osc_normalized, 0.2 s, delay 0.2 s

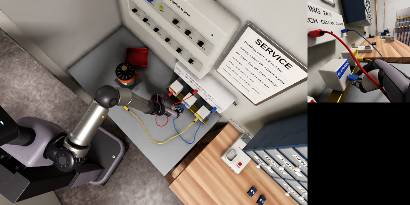R 544 -432 87, 79 -30 -53, -35 -94 0, 0, tips 11 31 103, 13 51 105, 6 38 54, -8 35 48. Base. Camera 233 -443 1154, 23 14 -96, 53 -85 1

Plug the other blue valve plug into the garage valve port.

[0.013, 0.004, 0.000, 0.001, 0.004, -0.014, 1.00, 0.000, 0.000, 0.000, 0.000, 0.000, 0.000, 0.000, 0.000, 0.000, 0.000, 0.000, 0.000, 0.000, 0.000, 0.000]
